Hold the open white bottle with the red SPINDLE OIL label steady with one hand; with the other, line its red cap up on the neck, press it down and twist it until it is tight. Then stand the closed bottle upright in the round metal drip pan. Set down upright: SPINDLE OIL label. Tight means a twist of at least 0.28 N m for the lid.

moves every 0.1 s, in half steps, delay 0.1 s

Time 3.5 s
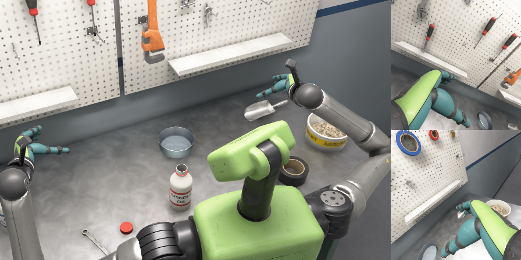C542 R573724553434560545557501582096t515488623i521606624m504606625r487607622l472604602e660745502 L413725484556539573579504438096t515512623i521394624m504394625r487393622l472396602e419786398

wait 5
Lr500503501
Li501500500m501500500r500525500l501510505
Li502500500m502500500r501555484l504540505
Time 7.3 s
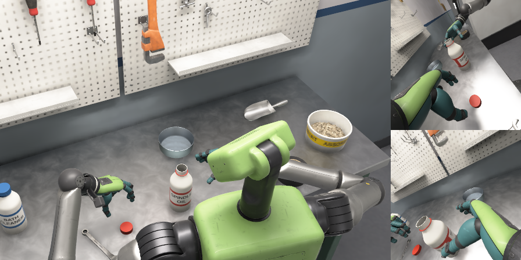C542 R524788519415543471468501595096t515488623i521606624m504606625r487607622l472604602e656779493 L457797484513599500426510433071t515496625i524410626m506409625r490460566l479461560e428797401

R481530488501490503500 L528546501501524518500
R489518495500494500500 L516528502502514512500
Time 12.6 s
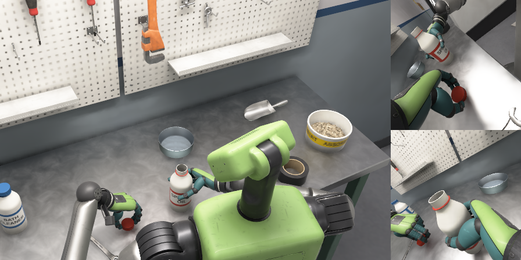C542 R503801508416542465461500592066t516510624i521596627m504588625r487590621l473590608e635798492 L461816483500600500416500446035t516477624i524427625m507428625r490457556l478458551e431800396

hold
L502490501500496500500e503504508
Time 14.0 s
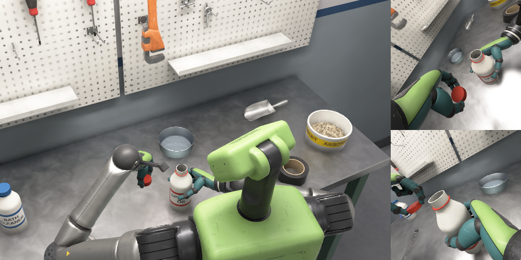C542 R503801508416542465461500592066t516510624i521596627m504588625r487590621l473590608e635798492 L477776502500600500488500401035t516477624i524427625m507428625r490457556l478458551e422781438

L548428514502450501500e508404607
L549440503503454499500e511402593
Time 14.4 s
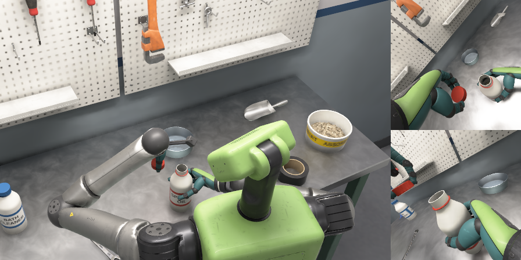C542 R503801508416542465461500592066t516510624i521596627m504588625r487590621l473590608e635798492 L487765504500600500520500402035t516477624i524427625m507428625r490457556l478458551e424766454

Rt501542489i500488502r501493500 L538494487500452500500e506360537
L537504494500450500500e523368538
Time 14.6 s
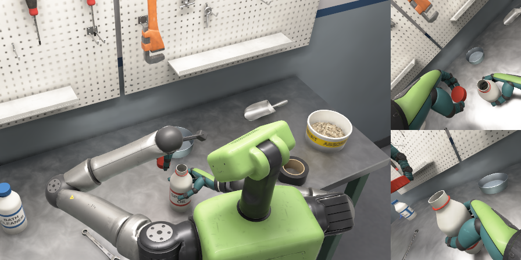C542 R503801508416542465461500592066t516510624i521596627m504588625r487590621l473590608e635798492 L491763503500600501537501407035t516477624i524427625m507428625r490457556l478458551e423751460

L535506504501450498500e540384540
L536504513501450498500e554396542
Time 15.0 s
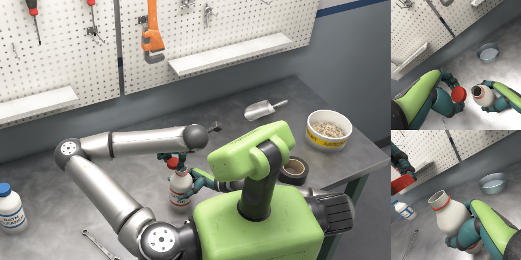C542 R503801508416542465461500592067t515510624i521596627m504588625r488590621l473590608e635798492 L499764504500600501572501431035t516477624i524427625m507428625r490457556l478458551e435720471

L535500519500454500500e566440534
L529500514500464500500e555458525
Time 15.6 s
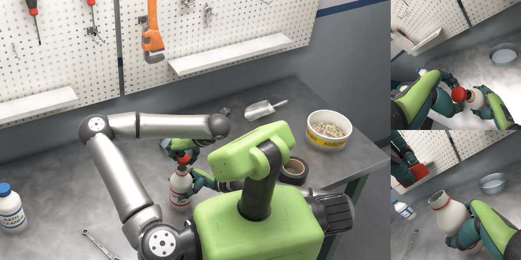C542 R503801508416542465461500592067t515510624i521596627m504588625r488590621l473590608e635798492 L506764508500600501590500456035t516477624i524427625m507428625r490457556l478458551e447710477

L500500500
Lt500489498m500505499
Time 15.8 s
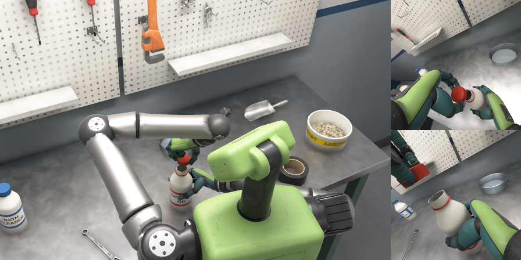C542 R503801508416542465461500592067t515511624i521596627m504588625r488590621l473590608e635798492 L506765508500600501589500455035t516477624i524427625m507428625r490457556l478458551e447710477

L500504500t500485497i499509499m500507499
L499510502497500501500t501484496m500508498e503492499
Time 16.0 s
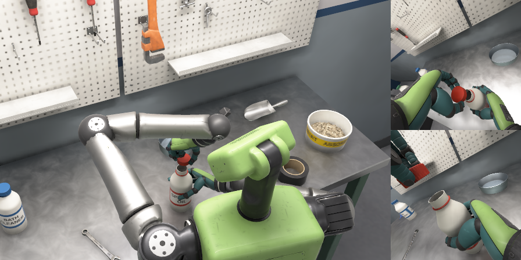C542 R503801508416542465461500592066t515511624i521596627m504588626r488590621l473590608e635798492 L506765508500600501589500455034t516477624i524427625m507428625r490457556l478458551e447710477

L498518506e504482495
L499524508t502484496i499509498e505478493
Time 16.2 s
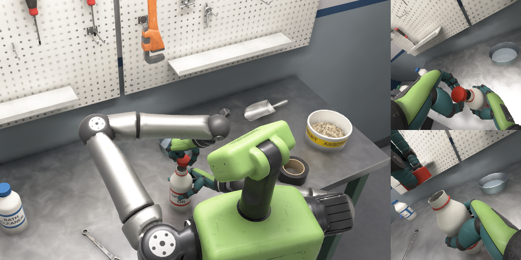C542 R503801508416542465461500592066t515511624i521596627m504588626r488590621l473590608e635798492 L506766509500600499589500455034t515477624i524427625m507429625r490457556l478458551e447709477

L496526509498500499500t501487497i499508498m499506498e504484495
L497526507t501489498i499507499e503492497
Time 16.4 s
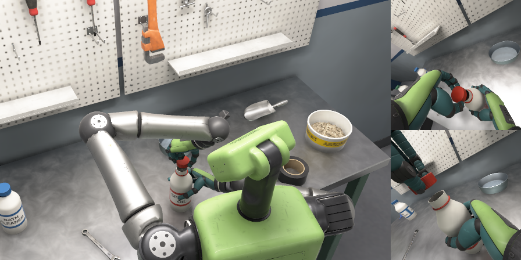C542 R503801508416542465461500592066t515511624i521596627m504588626r488590621l473590608e635798492 L505769509500600499589500455034t516477624i524427625m507429625r490457556l478458551e448707476

Ri500490502 L498524506e504494500
L499522502m500505499e506492500
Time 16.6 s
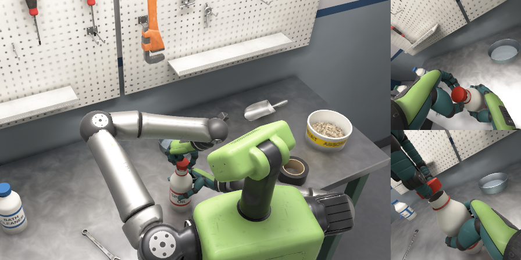C542 R503801508416542465461500592066t515511624i521596627m504588626r488590621l473590608e635798492 L505772510500600498589499455034t515477624i524427625m506429625r490457556l478458551e448706476

L500520500e504496502
L500518500
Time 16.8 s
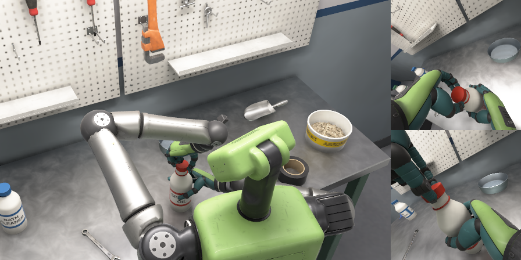C542 R503801508416542465461500592068t515511624i521599626m504588626r488590621l473590608e635798492 L505774510500600499589499455034t515478624i523427626m506429625r490457556l478458551e449705476

L500516500
L500512500
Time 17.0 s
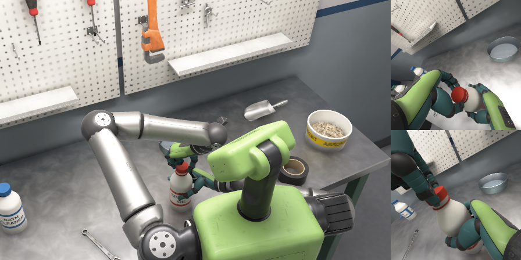C542 R503801508416542465461500592068t515511624i521599626m504588626r488590621l473590608e635798492 L505776510500600499589499455034t515478624i523427626m506429625r490457556l478458551e449706476

L500506500500510500500t502487497m500506498
L500504500500522500500t502486497i499508499m500507498
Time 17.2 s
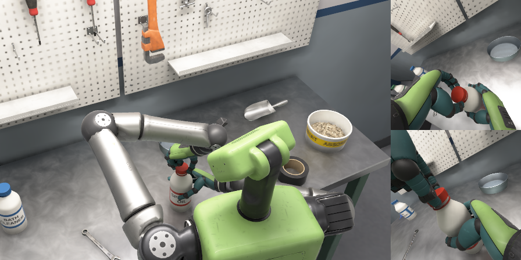C542 R503801508416542465461500592068t515511624i521599626m504588626r488590621l473590608e635798492 L505777510500600499589500454034t515477624i523427626m506429625r490457556l478458551e449706477

L500504500500538500500t502484497
L500504500498554499500t501483496i499509498m500507498
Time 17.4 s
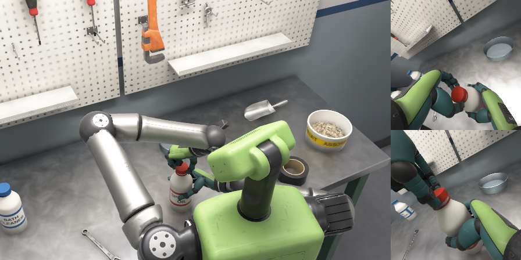C542 R503801508416542465462500592068t515511624i521599626m504588626r488590621l473590608e635798492 L505777510500600499584500445034t516477624i523427626m506429625r490457556l478458551e448706476

L498506499498566499500e452502465
L498506499498574499500e443506455
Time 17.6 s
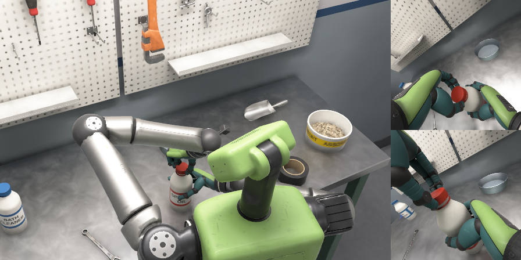C542 R503801508416542465462500592068t515511624i521599626m504588626r488590621l473590608e635798492 L505777510499600498570499428034t516477624i523427626m506429625r490457556l478458551e444707473

L498504499498578499500t501484496e435516449
L498506499500580500500e432522444
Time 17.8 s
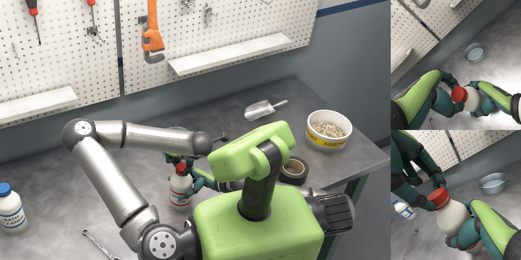C542 R503801508416542465462500592068t515511624i521599626m504588626r488590621l473590608e635798492 L504777510499600498547499412034t516477624i523427625m506429625r490457556l478458551e438707468

L498506499500582500500e434526440
L498506499498580499500e440530441
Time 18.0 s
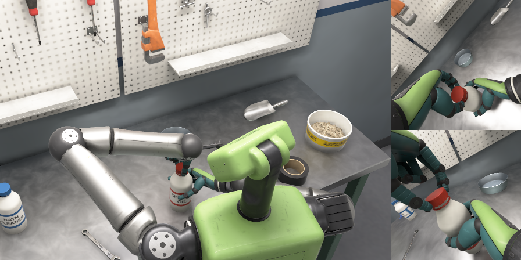C542 R503801508416542465462500592068t515511624i521599626m504588626r488590621l473590608e635798492 L504777510498600499519500402034t516477624i523427625m506429625r490457556l478458551e431709463

L498506499498580499500e448532444
L498506499498580499500e456530449
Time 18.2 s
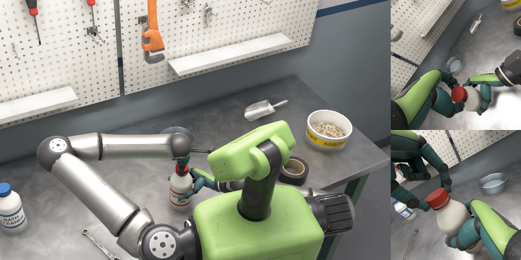C542 R503801508416542465462500592068t515511624i521599626m504588626r488590621l473590608e635798492 L504777510498600500489499401034t516477624i523427625m506429625r490457556l478458551e425711456

L498506499498582499500e466526458
L499506497498582499500
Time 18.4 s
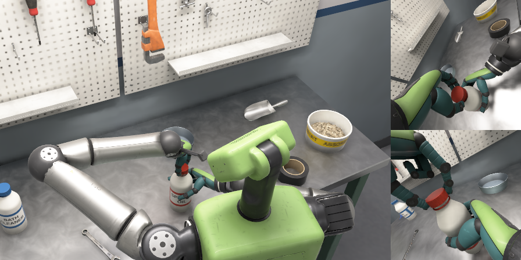C542 R503801508416542465462500592068t515511624i521599626m504588626r488590621l473590608e635798492 L504777510498600500460499408034t516477624i523427625m506429625r490457556l478458551e421714451

L499506497498580499500
L498506499498580499500
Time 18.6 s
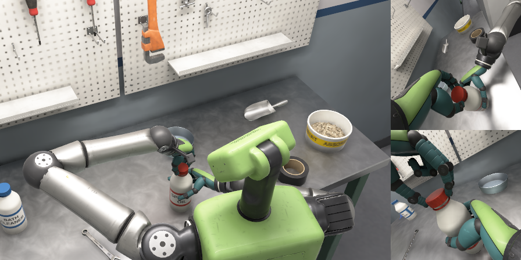C542 R503801508416542465462500592068t515511624i521599626m504588626r488590621l473590608e635798492 L504777510497600501435499424034t516477624i523427625m506429625r490457556l478458551e418717447

L498504499498580499500
L498504499498580499500
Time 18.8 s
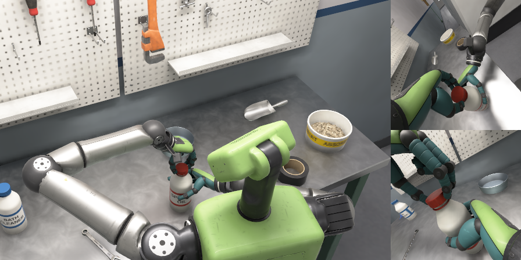C542 R503801508416542465462500592068t515511624i521599626m504588626r488590621l473590608e635799492 L504777511498600502416499446034t516477624i523427625m506429625r490457556l478458551e417720447

L500504500498578499500
L500502500498570499500t500484496e519524538
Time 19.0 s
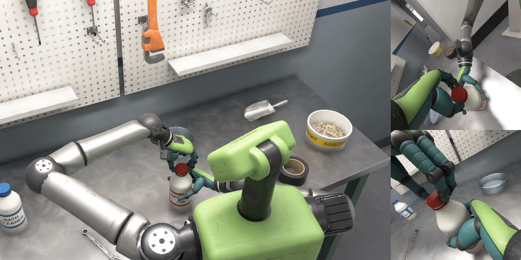C542 R503801508416542465462500592068t515511624i521599626m504588626r488590621l473590608e635799492 L504777511498600503404499472034t516477624i523427625m506429625r490457556l478458551e417724450

Rr500493501 L500502500497558501500e520512534
L498502499497544501500
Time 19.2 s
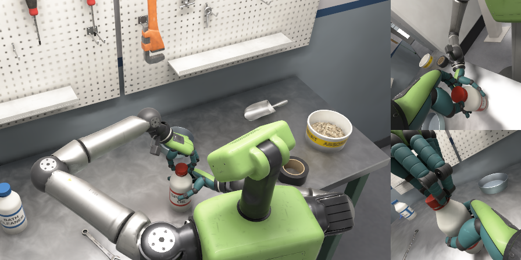C542 R503801508416542465462500592068t515511624i521599626m504588626r488590621l473590608e635799492 L504777511499600503400499496034t516477624i523427625m506429625r490457556l478458551e419727453

L498502499500526500500
Rr500494500 L498502499500510500500
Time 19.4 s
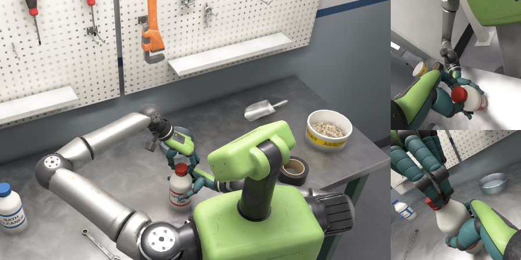C542 R502801508416542465462500592068t515511624i521599626m504588626r488590622l473590608e635799492 L504777511500600503401499511034t516477624i523427625m506429625r490457556l478458551e421729457

hold
hold
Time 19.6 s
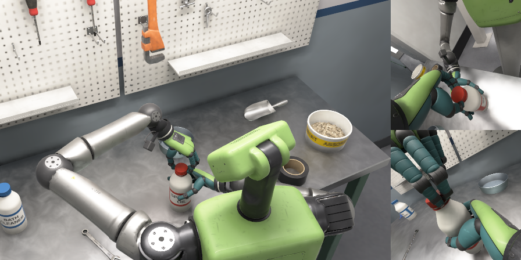C542 R502801508416542465462500592068t515511624i521599626m504588626r487590622l473590608e635798492 L504777511500600503401499512034t516477624i523427625m506429625r490457556l478458551e421729457

Lt500489498i500506499m500505499
L500500500t500497500i500501500m500501500
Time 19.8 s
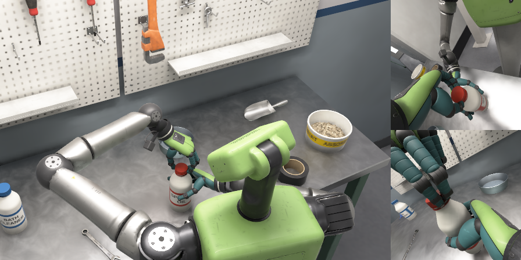C542 R502801508416542465462500592068t515511624i521599626m504588626r487590622l473590608e635798492 L504777511500600503401499512034t516477624i523427625m506429625r490457556l478458551e421729457

L500500500499500502500t500501500i500499500m500499500
Lt500501500i500498500m500498500
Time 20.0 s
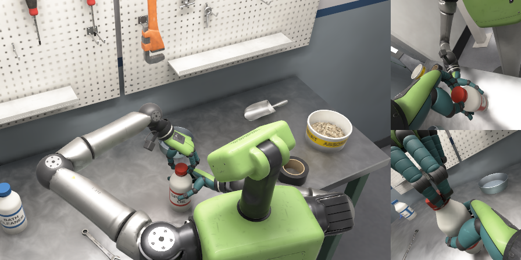C542 R503801508416542465462500592068t515511624i521599626m504588626r487590622l473590608e635798492 L504777511499600502401499512036t515478624i523426625m506428625r490457556l478458551e421729458

Lt500502500i500498500m500498500
Lt500502500i500498500m500498500
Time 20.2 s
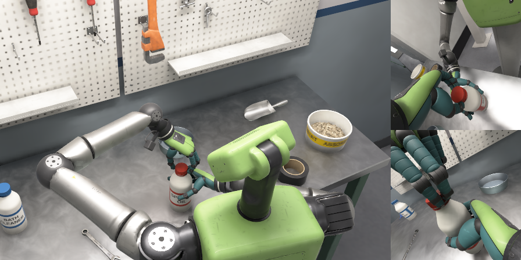C542 R503801508416542465462500592068t515511624i521599626m504588626r487590622l473590608e635798492 L504777511499600502401499512038t515479624i523425625m506427625r490457556l478458551e421729458

Lt500507500i500494500m500493500r500501502l500501501
Li500495500m500492500r501503503l501502505
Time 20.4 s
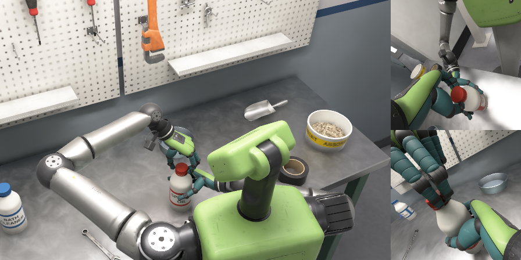C542 R503801508416542465462500592068t515511624i521599626m504588626r487590622l473590608e635798492 L504777511499600502401499512041t515480624i523424625m506425625r490457556l478458551e421729458

Li500497500m500495500r500501505l500501503
Lr500501503l501502506
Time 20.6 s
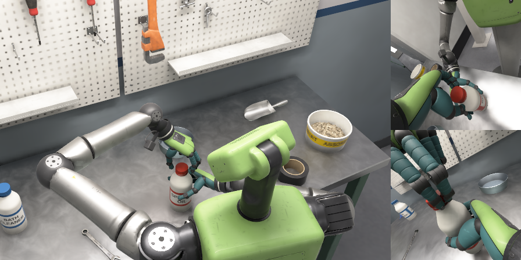C542 R503801508416542465462500592068t515511624i521599626m504588626r487590622l473590608e635798492 L504777511499600502401499512050t515485624i523420625m506419625r490459558l478460554e421729458

Lt500501500r500499505
Lr500501505
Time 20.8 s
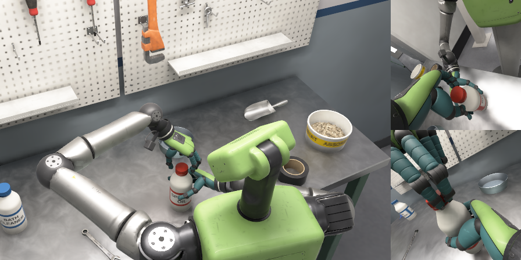C542 R503801508416542465461500592068t515511624i521599626m504588626r487590622l473590608e635798492 L504777511499600502401499512051t515486624i523420625m506419625r490459561l478460556e421729458

L500498500500492500500r500501505l500500502
L501500498500468500500r500500502
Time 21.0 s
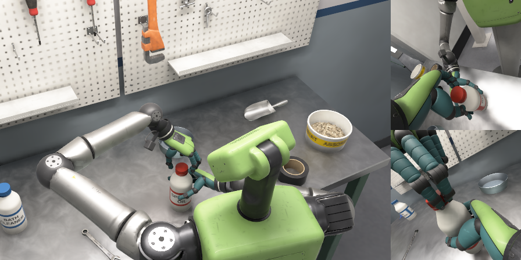C542 R503801508416542465461500592068t515511624i521599626m504588626r487590622l473590608e635798492 L504777511499600502401499511052t515486624i523420625m506419625r490459564l479461558e421729458

L499502497500442500500r500500501
L499502497502422501500e479466457
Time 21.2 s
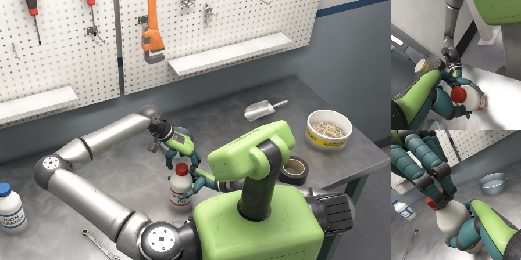C542 R503801508416542465461500592068t515511624i521599626m504588626r487590622l473590608e635798492 L504777511498600502400499495052t515486624i523420625m506419625r490460566l478461559e420728456

L500500500502414501500e487442458
L501500498502416501500e496440468
